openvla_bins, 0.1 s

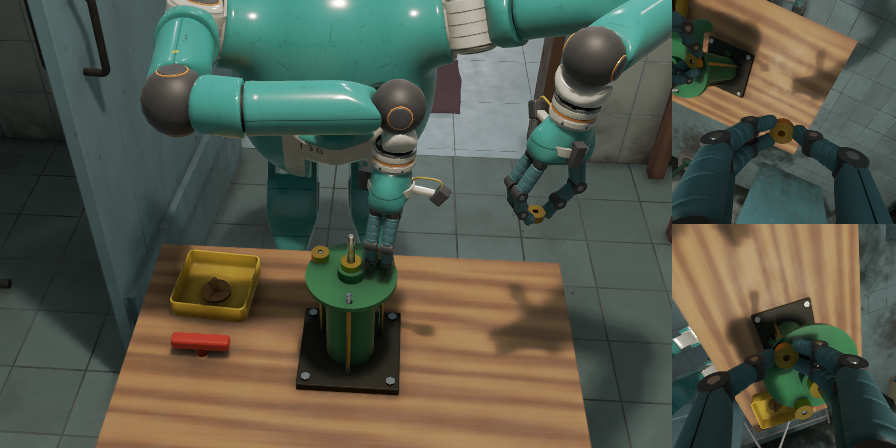R 71 41 1216, -5 83 56, -30 52 -80, 15, tips 0 -16 144, 12 17 145, -12 16 146. L 276 -20 1132, -13 76 64, 96 -8 28, 15, tips 0 16 145, 12 -15 145, -12 -17 145. Base. Camera 1049, -1 -74 -67

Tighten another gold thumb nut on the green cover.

129 128 128 129 162 159 0 128 128 128 128 128 128 128 129 129 128 128 128 128 128 128 1 128 128 128 128 128 128 128 128 128 128 128 128
